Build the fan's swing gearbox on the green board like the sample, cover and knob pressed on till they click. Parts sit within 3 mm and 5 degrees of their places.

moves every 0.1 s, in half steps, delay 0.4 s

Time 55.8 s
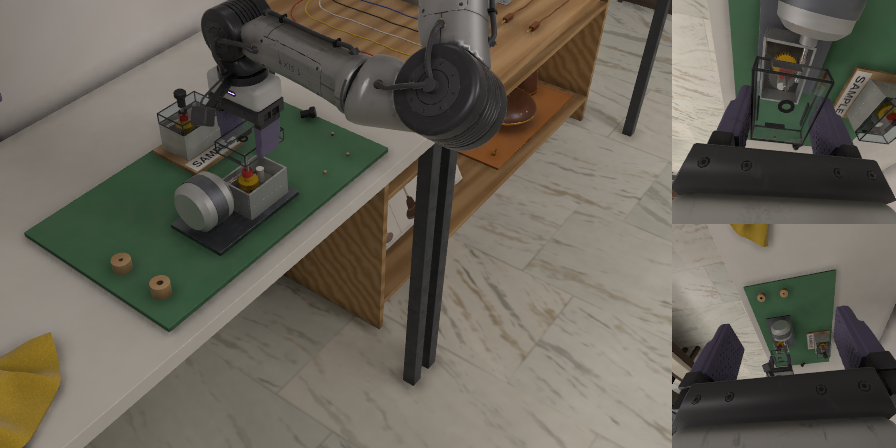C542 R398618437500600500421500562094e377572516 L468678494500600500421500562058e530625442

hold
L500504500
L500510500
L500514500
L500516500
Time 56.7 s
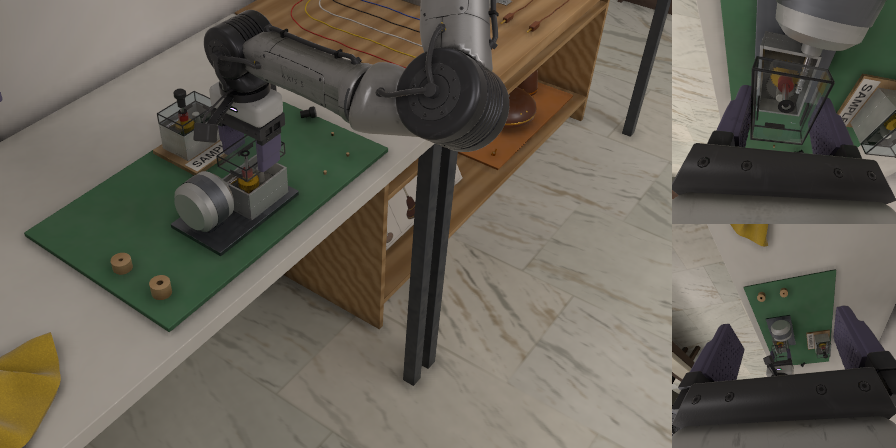C542 R398618437500600500421500562094e377572516 L468684494500600500421500562058e531627444

hold
L500502500
L500500500
hold
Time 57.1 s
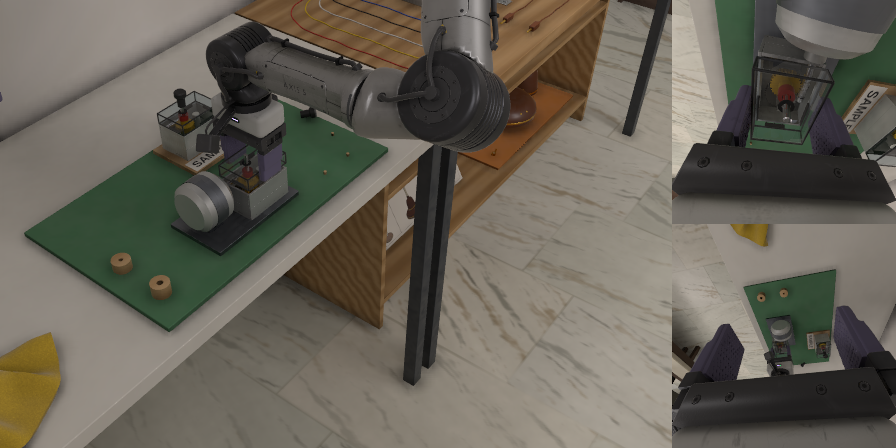C542 R398618437500600500421500562094e377572516 L468688494500600500421500562058e532629445

hold
L500506500
L500510500502500501500
L500514500
L500518500
L500520500
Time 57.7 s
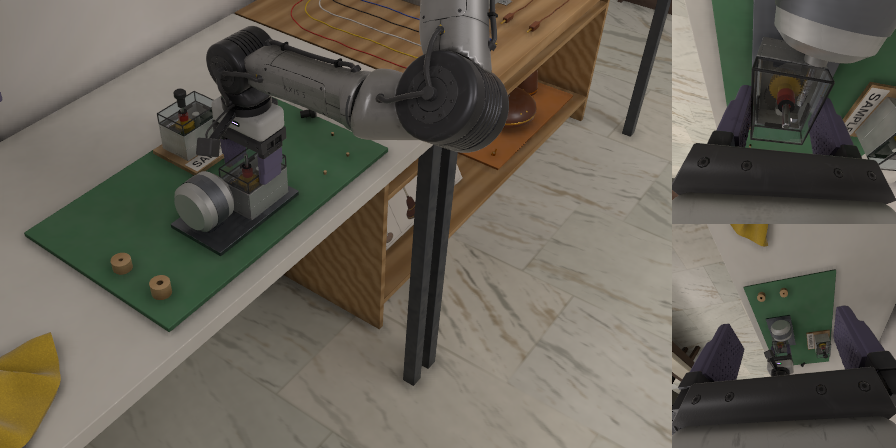C542 R398618437500600500421500562094e377572516 L468689494500600500421500562058e531629445

L500520500
hold
L500518500
L500508500
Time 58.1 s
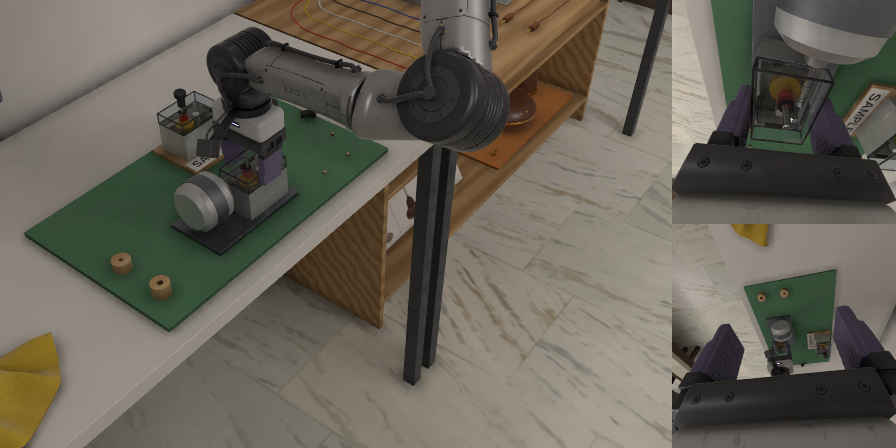C542 R398618437500600500421500562094e377572516 L468690494500600500421500562058e531629445

L500500500
L500498500
hold
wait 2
L500498500500500500517
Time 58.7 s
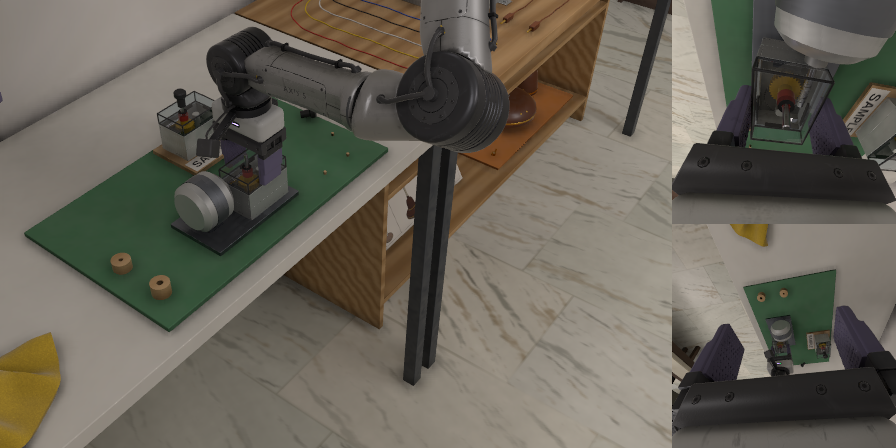C542 R398618438500600500421500562094e377572516 L468690494500600500421500562058e532629445

hold
hold
hold
hold
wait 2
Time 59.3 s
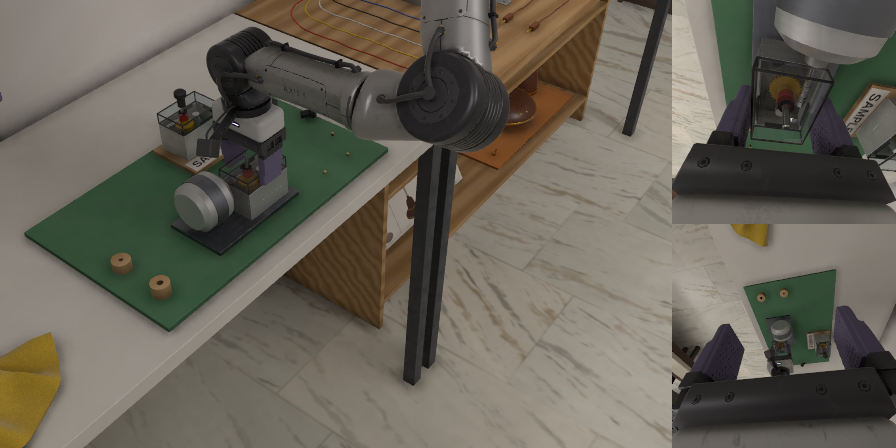C542 R398618437500600500421500562094e377572516 L468689494500600500421500562064e532629445

hold
L500476500
L500450500
L500428500e493478478
L504420508499502502460e489476479
L508438524498510506460
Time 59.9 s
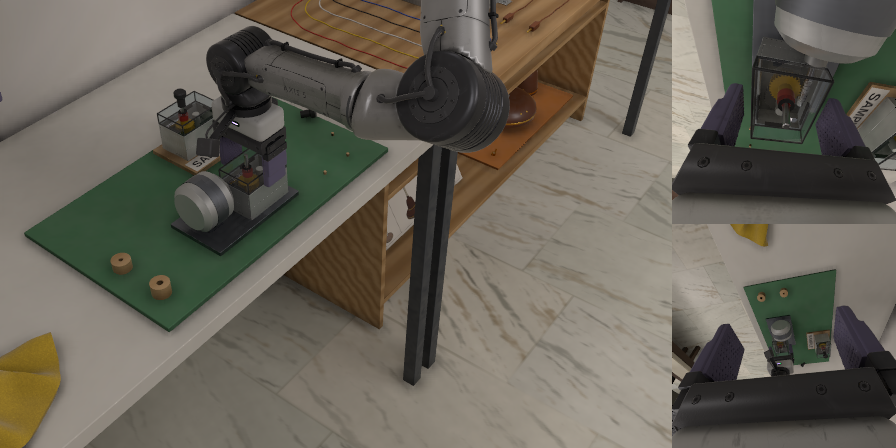C542 R398618437500600500421500562094e377572516 L468689494500600500421500562075e532629445

L516468544495516509460
L523502564493522512500
L529526579490526516465
L532536586489530517500e491544541
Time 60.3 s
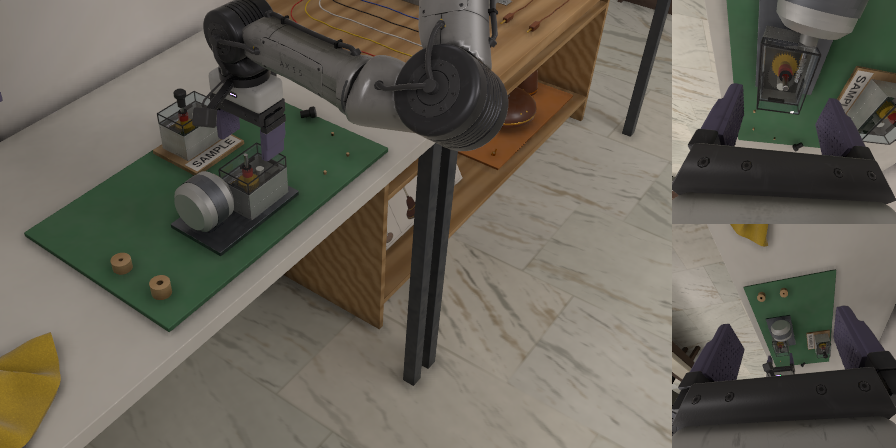C542 R398618437500600500421500562094e377572516 L468675494499600500422499562075e530625441

L533538589489532519500e490542543
L532538586489532519500e489542547
L532538588489530519500e490542552
L532538588489530517500e488542555
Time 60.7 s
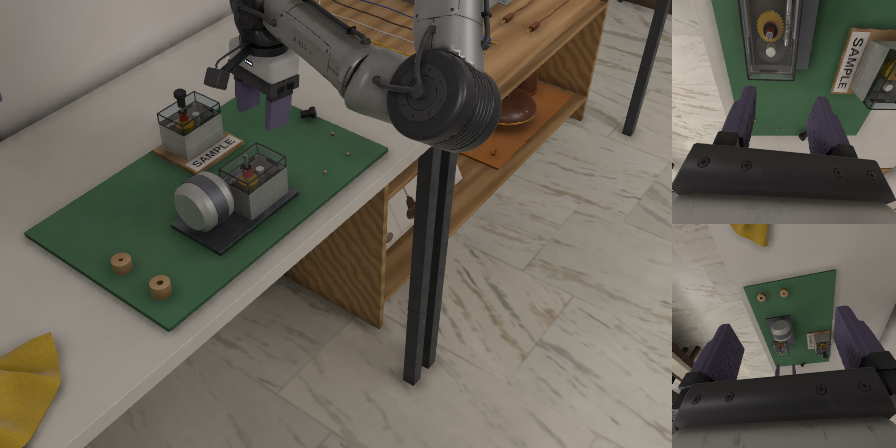C542 R398618437500600500421500562094e377572516 L472674507490599495432497574048e529629446

L532538588489530517500e488540557
L530536586491530518500e504542563
L531534584491530518500e538544571
L528530570493524514500e558538568
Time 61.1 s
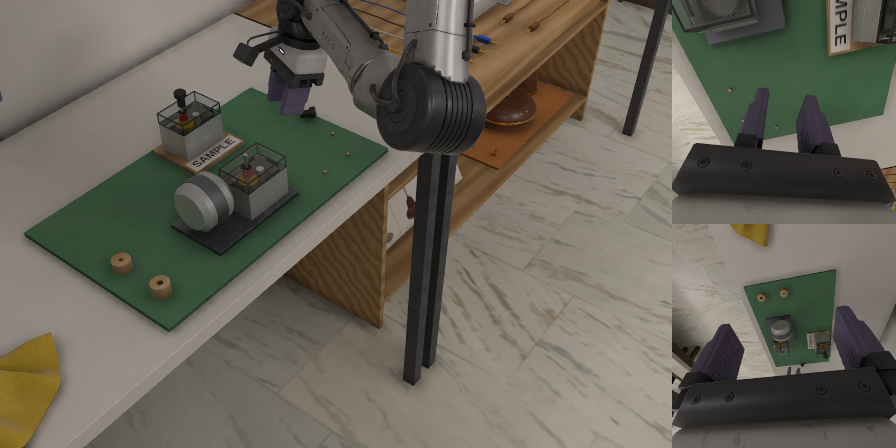C542 R398618437500600500421500562094e377572516 L479682525474596491452495587031e526638456

L522524555494518511500e558526557
L512522530495512507500e534514534
L504522512
L499516502
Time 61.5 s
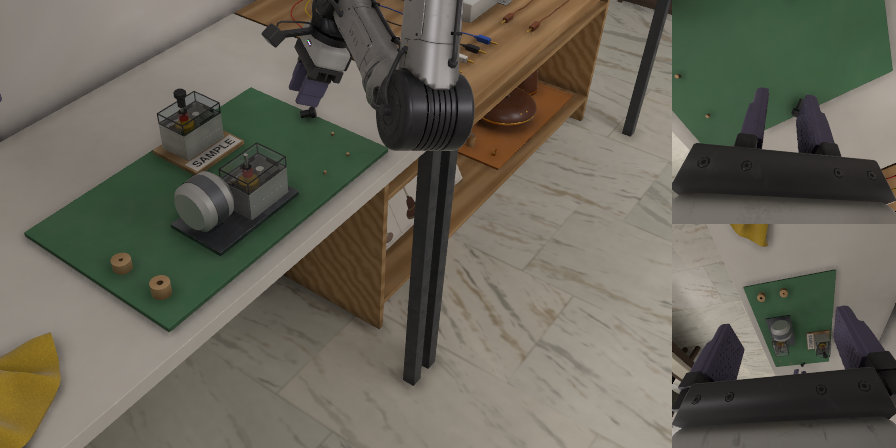C542 R398618437500600500421500562094e377572516 L486690544459591491473497596031e528648470

hold
hold
hold
L497504497500508500500
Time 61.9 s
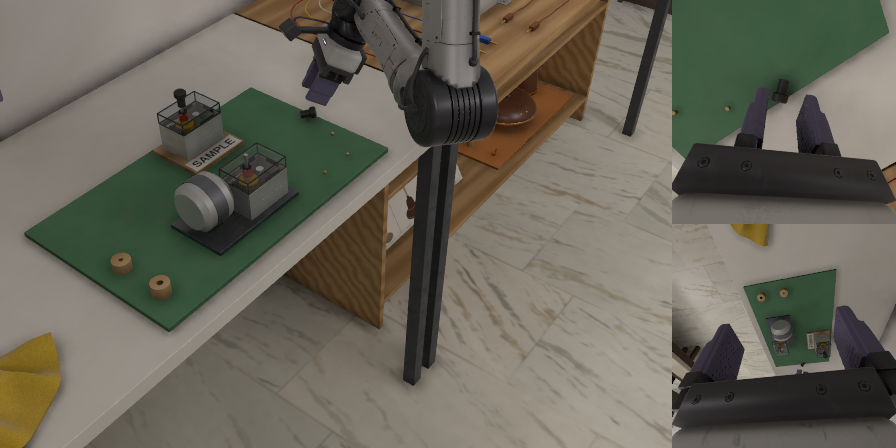C542 R398618438500600500421500562094e377572516 L489695552454588492482500598031e536651478

L493510495500514500500
L489518494500516500500
L489524496500516500500
L488526498
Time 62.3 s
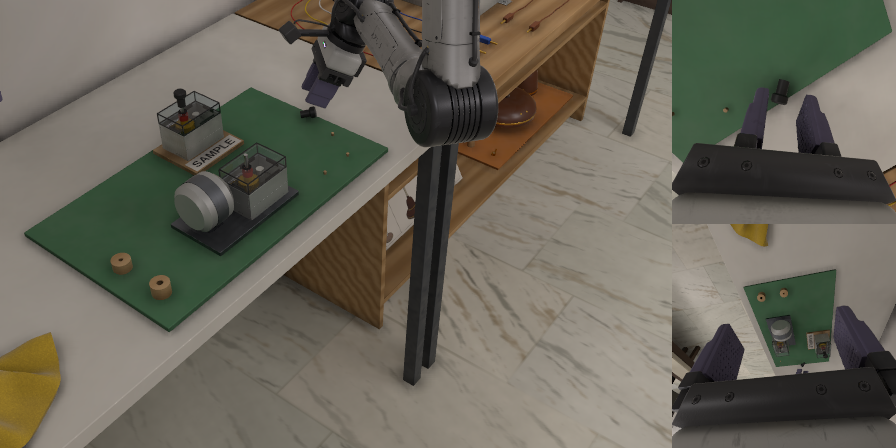C542 R398618437500600500421500562094e377572516 L489696552454588492483499598031e536651478

L487524500
L491516501
Le492498499
hold
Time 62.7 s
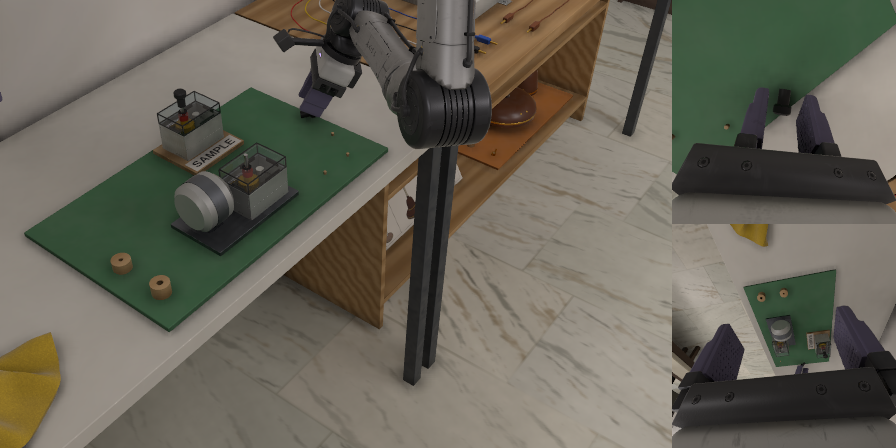C542 R398618437500600500421500562094e377572516 L487700551453588497494500600031e533650475

L500500500500500500468
L500500500
hold
hold
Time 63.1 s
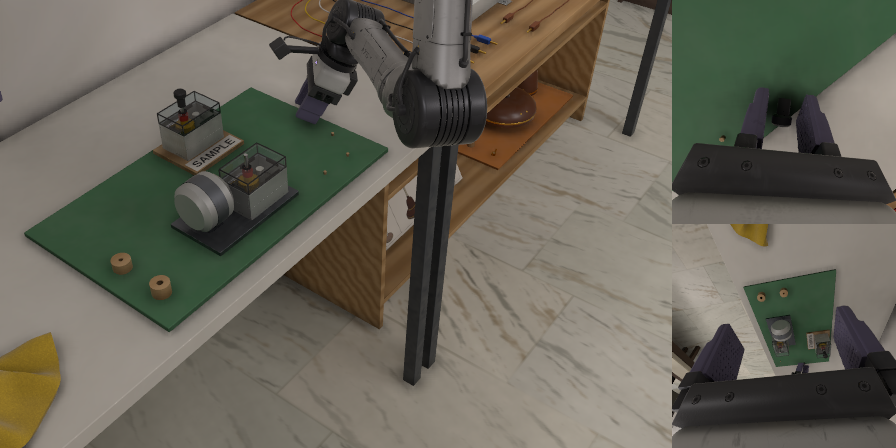C542 R398618437500600500421500562094e377572516 L485703551453588498494500600031e532650475

hold
hold
hold
hold
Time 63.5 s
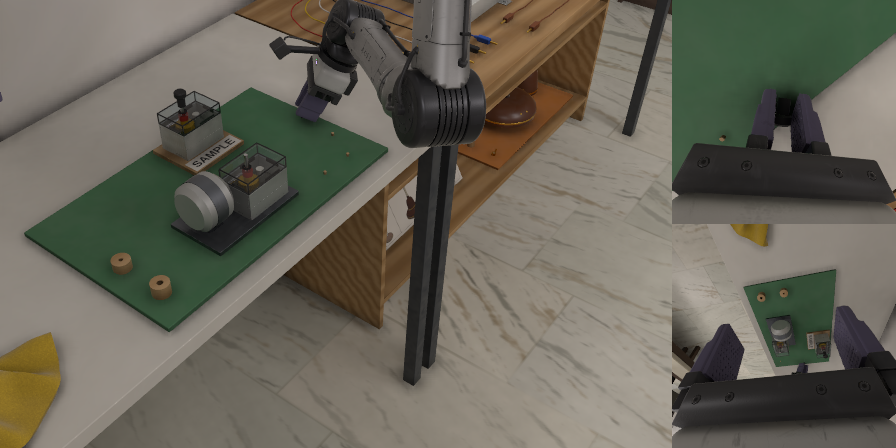C542 R398618437500600500421500562094e377572516 L485703551453588498494500600019e531650475

L499488497
L498474495500502496500
L492474480495508485500
L487478461490512475500
L479476441489516462500e444476456
L476470427486520452500e429466450
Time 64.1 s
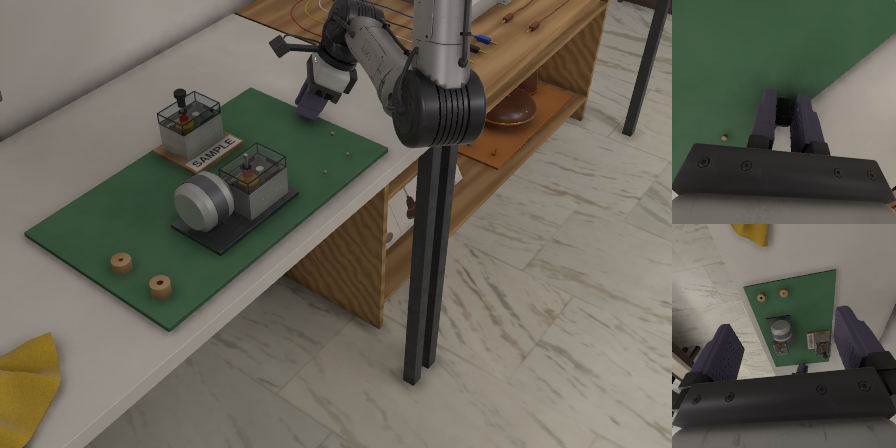C542 R398618438500600500421500562094e377572516 L485701551453588498494500600018e532650475

L472464419483524447500e426460452
L473462418482526444500e428458459
L473462418482524444500e428458465
L473460418482524444500e418444463
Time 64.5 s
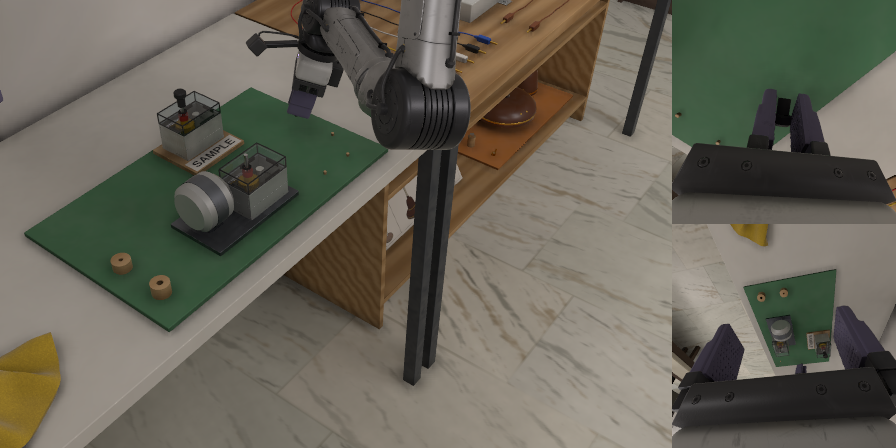C542 R398618438500600500421500562094e377572516 L482696541473596495505507600018e525647469

L473458418482524444500e396422460
L472458415481524446500e385402460
L470458414481524446500e385392471
L470456414482524444500e391388483
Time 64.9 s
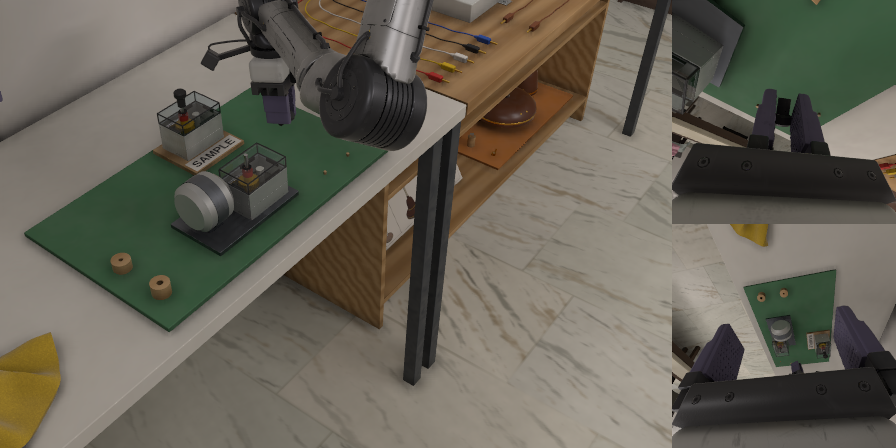C542 R398618437500600500421500562094e377572516 L476688524511598484527512595018e510638459

L471458421483522449500e405396497
L474464431484518456500e424414508
L481482448489514466500e453448512
L487500465493510478500
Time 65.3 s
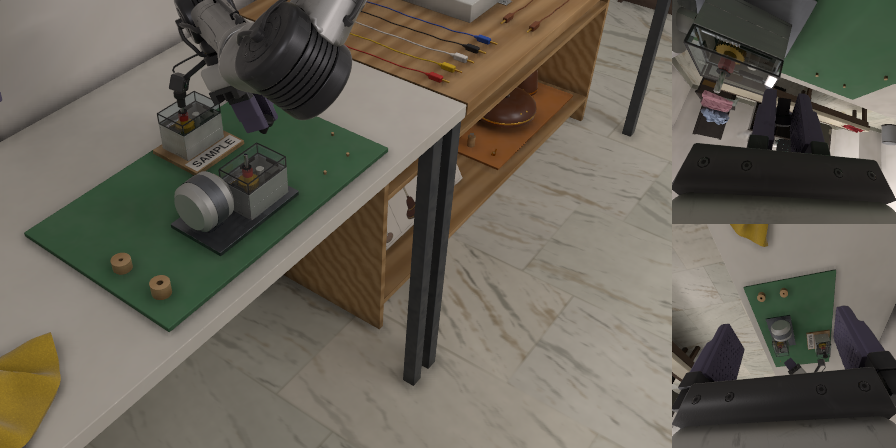C542 R398618437500600500421500562094e377572516 L470678506543584467549509587018e487619451

L495518483
L498528495499502497500
L500522500
hold
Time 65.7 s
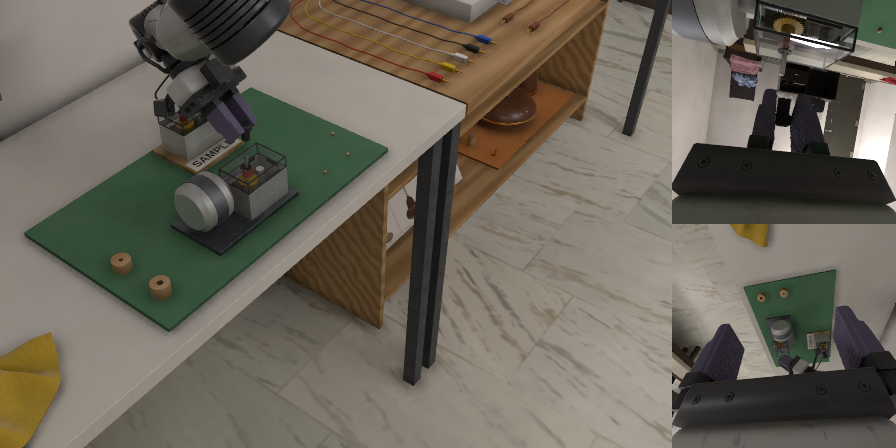C542 R398618437500600500421500562094e377572516 L466673493560565454561500579018e471601452

hold
hold
hold
L499504502
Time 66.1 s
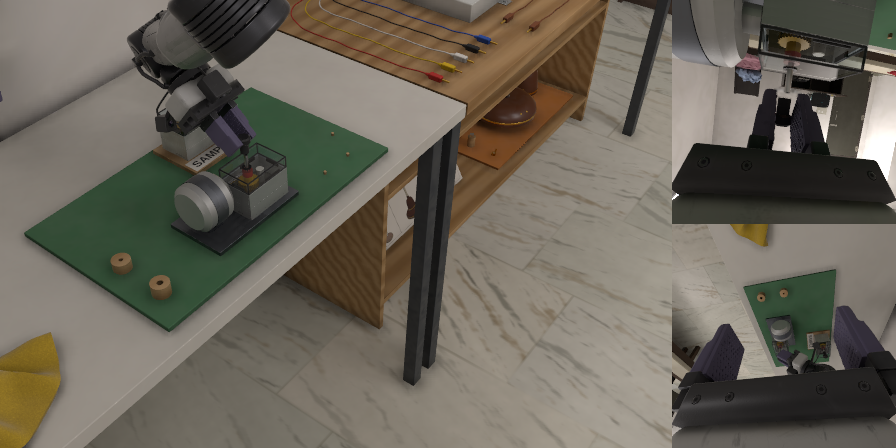C542 R398618438500600500421500562094e377572516 L465677491561563452562499578018e471603454

L499508502
L499510502
L500510500
L500512500
L500512500
L500512500
